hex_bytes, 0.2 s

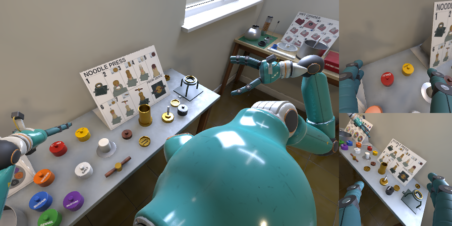R 271 367 554, -90 37 25, 7 -43 90, 126, tips 0 -75 146, 12 74 147, -12 74 147. L -418 493 364, -23 60 77, 96 0 29, 126, tips 0 75 145, 12 -74 147, -12 -74 147. Base. Camera 691, 3 73 68, 100 -5 0

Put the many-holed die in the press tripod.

800800800800800800000800800800800800800800800800800800800800800800000800800800800800800800800800800800800
